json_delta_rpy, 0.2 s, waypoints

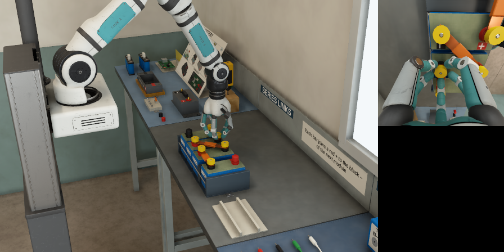R 557 73 970, 0 0 -100, -60 80 0, 33, tips 0 -24 146, 24 -8 146, 15 20 147, -14 20 147, -23 -8 147. Base. Camera -42 -1555 1858, 26 86 -44, 95 -30 -3

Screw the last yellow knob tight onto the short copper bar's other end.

{"arm": {"position": {"x": 0.0, "y": 0.1, "z": 0.0}, "rotation": {"roll": 0.0, "pitch": 0.1, "yaw": 27.0}, "grip": 0.18, "thumb": {"thumb_x": 0.0, "thumb_y": 4.0, "thumb_z": 0.0}, "index": {"index_x": -4.0, "index_y": 1.0, "index_z": 0.0}, "middle": {"middle_x": -3.0, "middle_y": -3.0, "middle_z": 0.0}, "ring": {"ring_x": 2.0, "ring_y": -3.0, "ring_z": 0.0}, "little": {"little_x": 4.0, "little_y": 2.0, "little_z": 0.0}}}
